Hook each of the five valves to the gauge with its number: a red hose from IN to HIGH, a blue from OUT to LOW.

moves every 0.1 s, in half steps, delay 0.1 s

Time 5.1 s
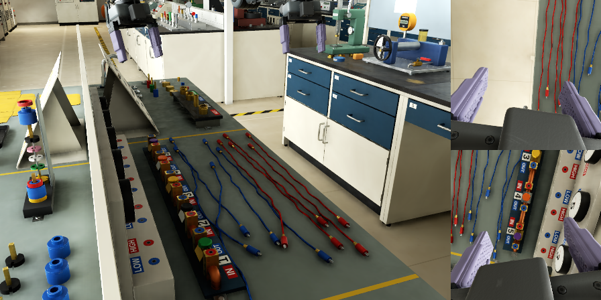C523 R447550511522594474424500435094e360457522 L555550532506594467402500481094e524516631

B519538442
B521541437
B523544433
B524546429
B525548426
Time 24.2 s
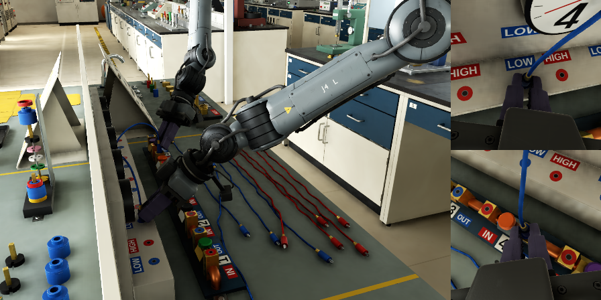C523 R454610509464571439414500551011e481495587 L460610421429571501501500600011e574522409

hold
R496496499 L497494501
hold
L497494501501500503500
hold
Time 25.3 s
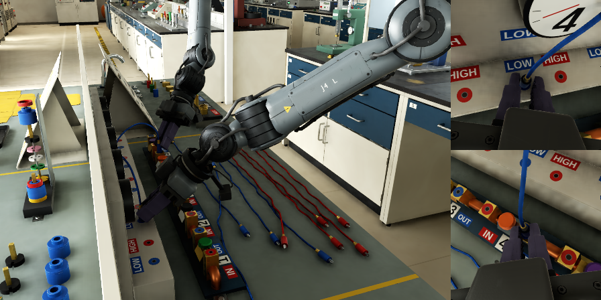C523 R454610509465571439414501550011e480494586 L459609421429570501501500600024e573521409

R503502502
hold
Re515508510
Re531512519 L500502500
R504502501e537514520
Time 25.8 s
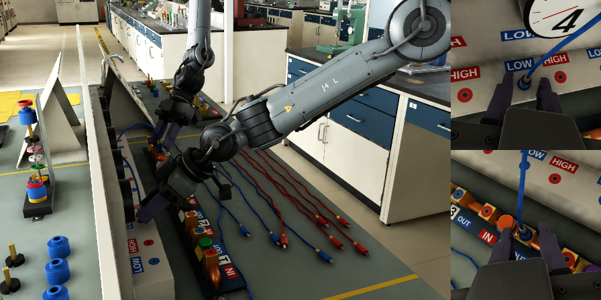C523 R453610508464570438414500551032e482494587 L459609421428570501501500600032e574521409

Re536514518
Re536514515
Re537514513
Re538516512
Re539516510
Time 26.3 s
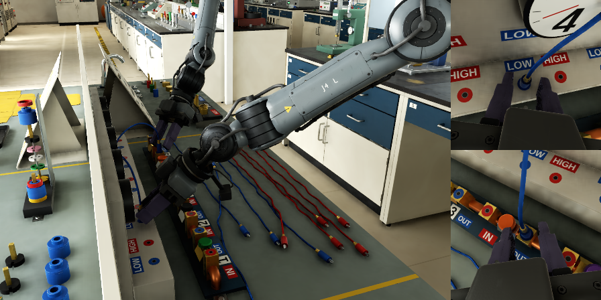C523 R454610508464570439414500550032e492498592 L460609421429570501501500600032e574521409

Re539516507
Re540516505
Re539518503
Re542518499
Re543518498
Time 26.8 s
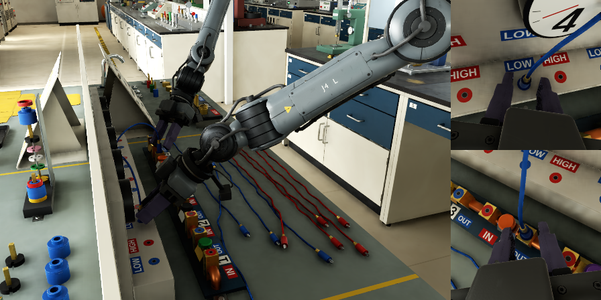C523 R454610508464570438414500550032e502502594 L460609421429570501501500600032e574521409

Re542518495
Re542518492
Re544518489
Re545520484
R503496507 L506496499
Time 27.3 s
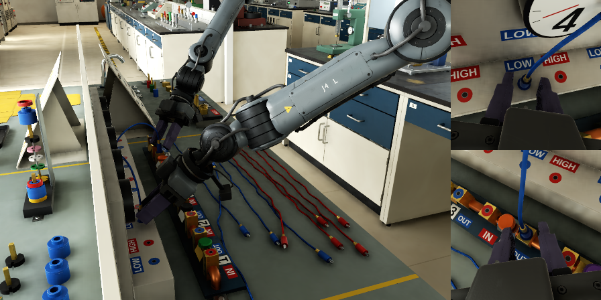C523 R454610508464570438414500550032e514507592 L460609421429570501501500600032e574521409

R507486512e519496511 L513488499
R510476521503500499500 L526476501499502497500
R519470525506498499500 L539466500496504495500
R519468525510496500500 L546460500491508492500
R516472523518494498500 L549458502486512488500
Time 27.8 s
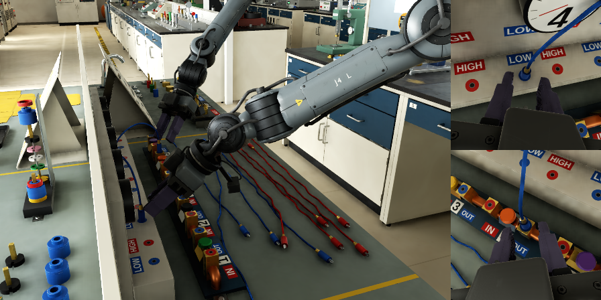C523 R456605512465572440413500550032e520505596 L465604421430571501502501600032e581520406

R513480513522492496500 L547462503482516483500e533480459
R510486507525490495500 L544468503480520479500
R508490503528490495500 L540470501479520478500
R508492503529490496500 L540472501479520478500
R511494502529488496500 L538476494479522478500
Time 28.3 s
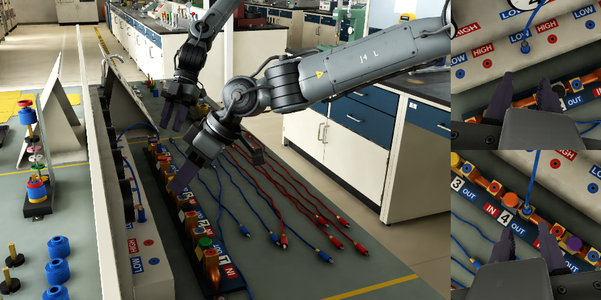C523 R460600516472584454410493542032e517501601 L478594421442582498519516597032e589515396

R509496501528488495500 L535482485479522478500
R508498498528490495500 L533490474480520476500
R510500500529490496500 L529496464480520476500
R511500498529490496500 L527500458479522478500
R511500498528490495500 L525502456479522478500
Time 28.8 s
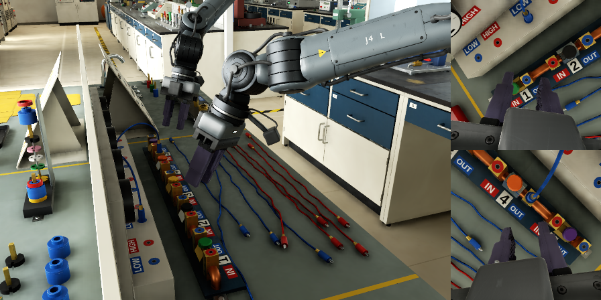C523 R463599517480596479405486528032e511504596 L488590415462592489545529585032e588511387

R510502500528490495500 L526502455479520478500
R510502500529490496500 L528502456479520478500
R511502498529490496500 L528502456479520478500
R511502498528488495500 L526500455480520476500
R511502498528490495500 L525502456480520476500
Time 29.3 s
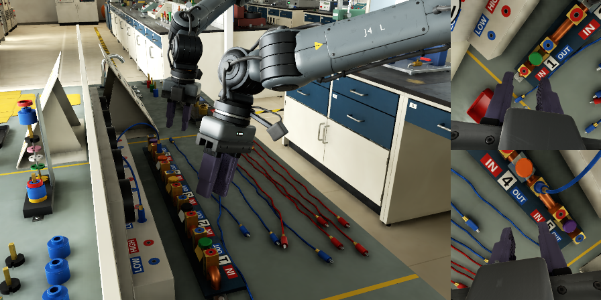C523 R466599516484599504402484514032e508511584 L495590403477594476567533567032e586509383

R513502499529490496500 L525504459479520478500
R518504498529490496500 L527508458479522478500
R524508497528490495500 L524514461479522478500
R528512498528490495500 L522522464479520478500
R534516499529490496500 L521528466479520478500
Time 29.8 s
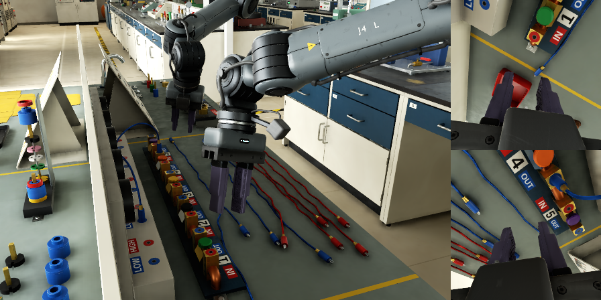C523 R471600516487595528401486501032e511518568 L502593391491591460585528545032e580507378

R537518499529490496500 L521532466479520478500
R537518499529490496500 L521532466479520478500
R538516497529490496500 L520532468479522478500
R540518498528490495500 L521534469479522478500
R540520498528490495500 L521534469481520478500
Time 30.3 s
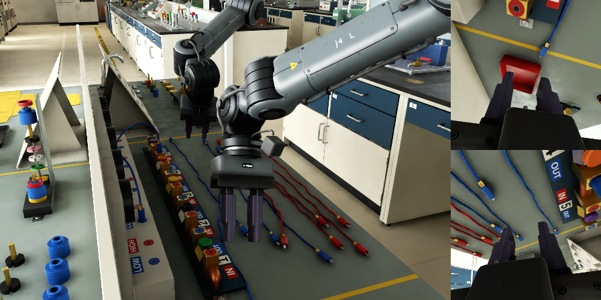C523 R480604515487586550401491489032e513521557 L507601383499583445595518524032e571505375

R536520498527490496500 L518534471481518478500
R531526497524490497500 L515540474484516481500
R526536498519492496500 L514546480486514485500
R517542500511496498500 L509548487490510490500
R507544500506498499500 L505548493
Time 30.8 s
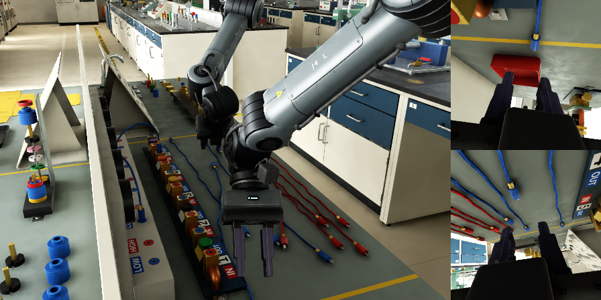C523 R490613515484572568402499478032e510521541 L512613375503572430600501505032e557506379

R502538501 L501540498498502499500
R501528498 L500528500
R501516498 L499514502
L500504500
hold
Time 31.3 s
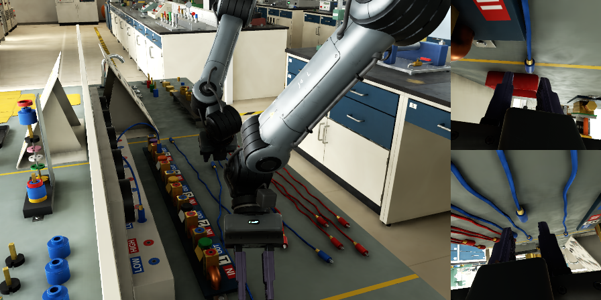C523 R490621515484570569402500478032e507520535 L513621374502570429600500504032e554509383

hold
R499500502500500500489 L500502500502500501489
R499506502 L502508501500496500500
R501512503 L503512502500494500500
R500516500 L504516505
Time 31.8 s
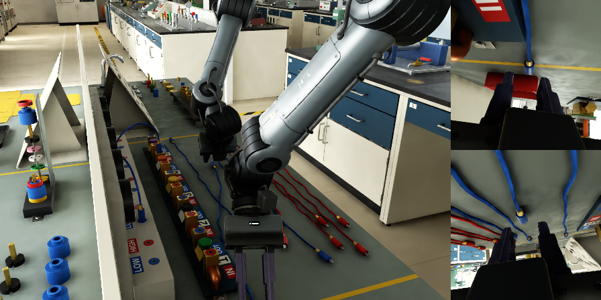C523 R490621515484571569402500478032e506520535 L513621374503571429600500505031e554509384

R500516500 L503516499500498500500
R499514497 L501514498500498500500
R499512502 L499510502
R500508500 L499506502
L500504500
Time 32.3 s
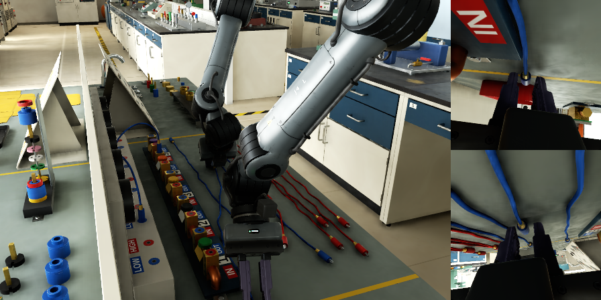C523 R490625515484570569402500478021e506519531 L513625374505571430600500507021e552511387

hold
R500500500
R500500500500500500479 L500500500500500500479
hold
hold
hold
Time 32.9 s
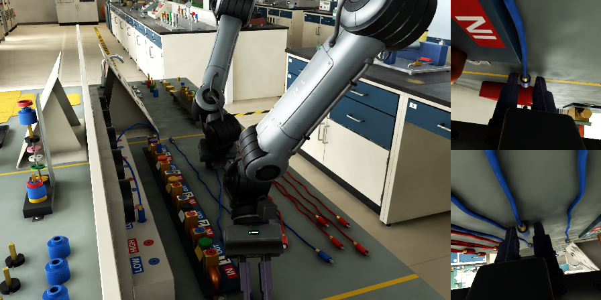C523 R490626515484571569402500478021e506519530 L513626374505571430600500507021e552511388

hold
hold
hold
hold
R500496500 L500492500
R500490500 L503482499
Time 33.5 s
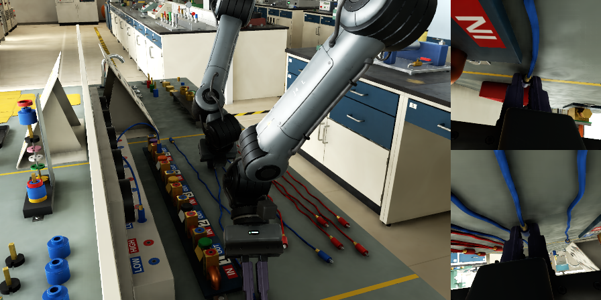C523 R490625515484571569402500478011e506519530 L513626374505571430600500507011e552511388

R500480500 L504470501
R500472500 L506458502
R493462503496502502500 L507446505503498502500
R483452500491506503500 L504440508508494506500
R467442502485510504500 L498438513513490509500
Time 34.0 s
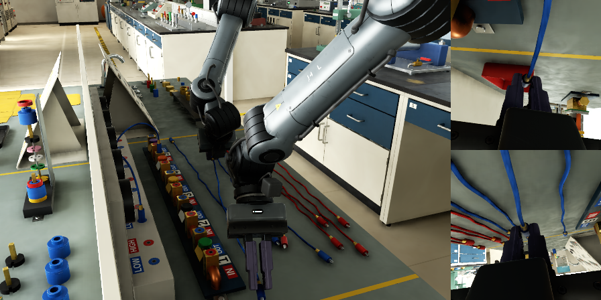C523 R489618515484572567402499479011e507520538 L515614375505572431600502508011e558507380

R453436502480512508500 L495438518518488512500
R442430504474514509500 L491438520522484517500
R437428503472516510500e531502550 L490438522525482520500
R433428505470518511500e533502537 L487440525525482520500
R434430504470518511500 L485444526525482520500
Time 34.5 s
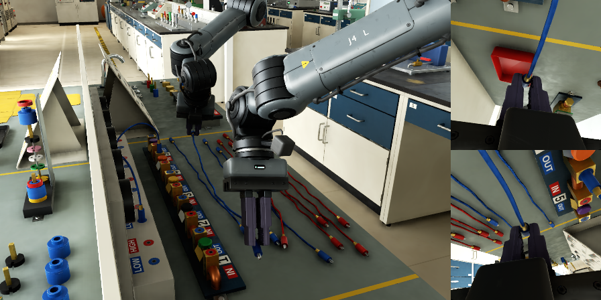C523 R473597515486586548401487496011e516522557 L512595381501586449596514525011e580504375

R439440504470518511500 L480452537525482520500
R446454502468518512500 L477464547525482520500
R450472502468516512500 L470478562525482520500
R457486502470516511500 L464488574525482520500
R460494502470518511500 L458496583527482521500
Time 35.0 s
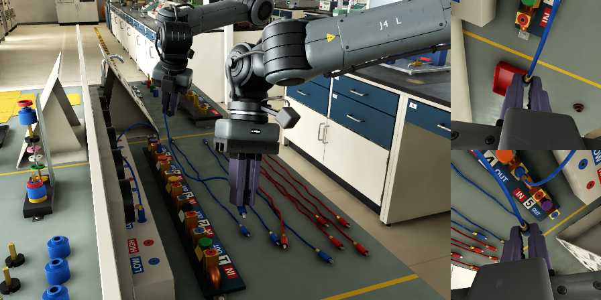C523 R460587516483595527403479515011e519521563 L506587394492595469587522543011e591509386

R464498500469516510500 L458500585528484519500
R464502502467516509500 L456500589527484521500
R463502501467518509500 L457502592525482520500
R464502500468518512500 L456502589525482520500
R466500501468516512500 L457500587527482521500
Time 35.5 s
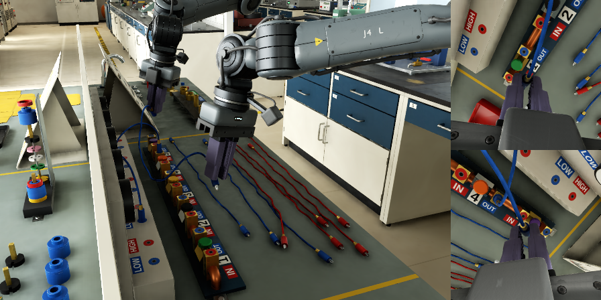C523 R449587516476597502410477537011e512514580 L494587418477597490574524563011e590515396

R464500502469516510500 L457500587527484521500
R464502502469516510500 L457502587527484521500
R466502501468518512500 L457500587527482521500
R464502502469518513500 L459500588525482520500
R464502502470516511500 L457500587525484520500
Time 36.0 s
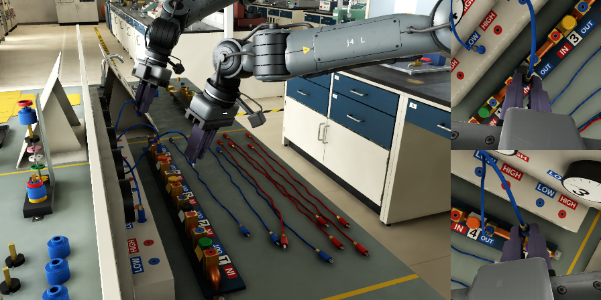C523 R439587517465591478420483557011e513508591 L482587442459591509558518580011e587518403

R463500501469516510500 L456500586527484521500
R466502501469518510500 L456500589527482521500
R466502501469518510500 L459502588525482520500
R468510500472516510500 L463510579522484517500
R473520501477512509500 L466520567520486514500
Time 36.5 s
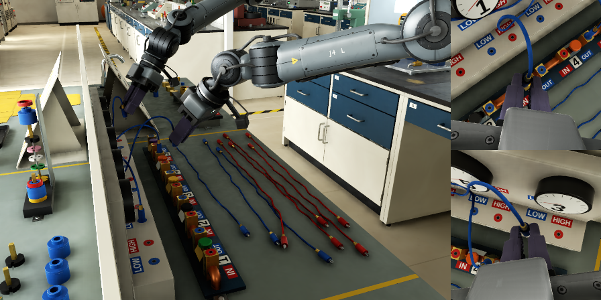C523 R429587517451578460432494573011e518508592 L471588466440577521541506591011e583522416

R481538499484508506500 L477534547515490510500
R488550499489506505500 L487548530509494508500
R495556497 L494556513
R498556499 L499554504502500501500
R500542500 L500540500
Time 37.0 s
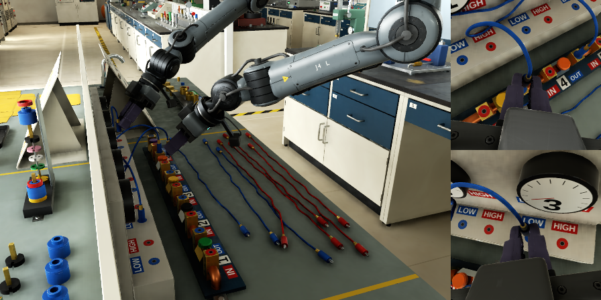C523 R426600517446571455436500577011e519513585 L466599476433570524535500594011e578523426

R502526501 L501526498
R502514501
hold
L500500500
hold
hold
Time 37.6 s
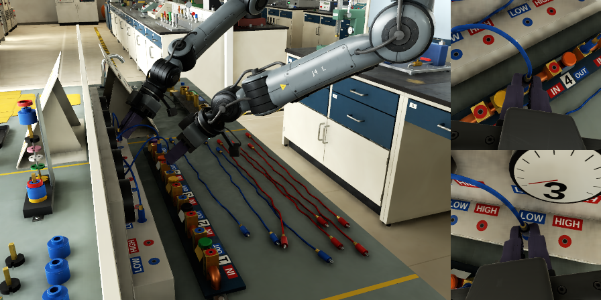C523 R426605517446571455436500577011e518514582 L466604475433570525535500594011e575524428

R500504500 L500506500
R498510499 L500512500
R498512499 L500514500
R500512500 L500512500
R501512498 L501512498
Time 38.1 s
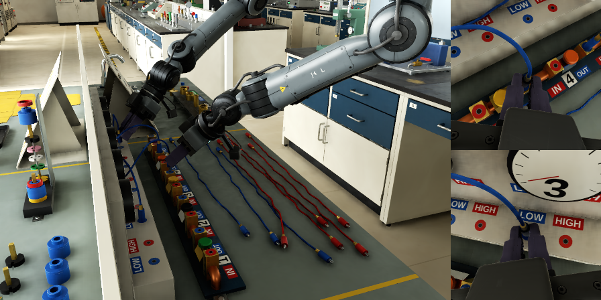C523 R425606517446571455436500577011e517515581 L466606475433570525535500594011e574524428

R503512499 L503510499
R504514501501500498500 L504512498499500497500
R508518503502500497500 L507518497499500494500
R511520502503500495500 L511522495497500493500
R514522505505500493500 L515524496
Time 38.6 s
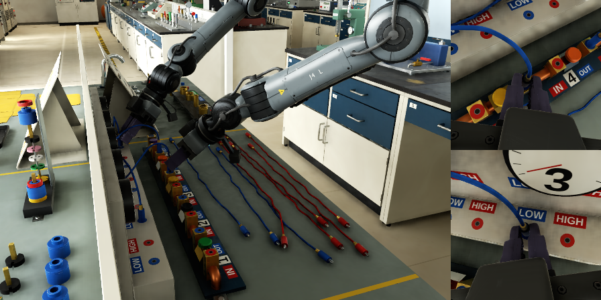C523 R425609517446571455436500577011e517515579 L466608476434570525535500594011e573524429

R517526504 L516528494496500492500
R518528505505500493500 L519530494
R518528505506500492500 L519530494
R517524504 L519530494497500491500
R518526505 L519530494
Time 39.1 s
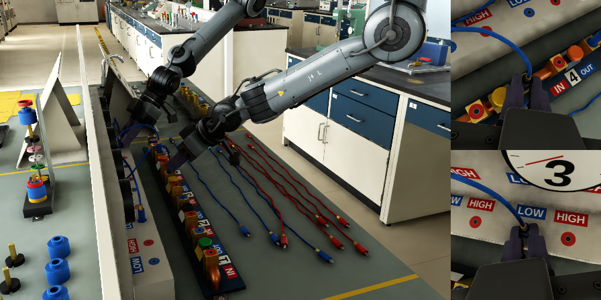C523 R426610517446572455436500577010e517515578 L466610475433570525535500594011e573524429

R518530505 L520532492
R521534505506500492500 L522536493495500489500
R523538506 L525540493
R524538507 L526540491495500487500
R523536506 L525538493495500487500
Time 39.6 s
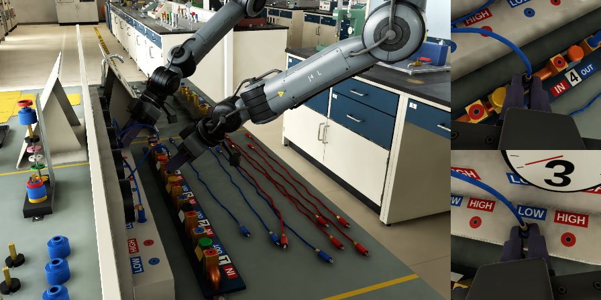C523 R426610517446571455436500577011e517515578 L466610475433570525535500594012e573523429

R517526504506500492500 L518526495497500491500
R509514501503502495500 L511514498499500494500
R502504501501502498500 L506504499499500497500
R498496499500500500500 L500496500500500500500
R497494501 L499494502
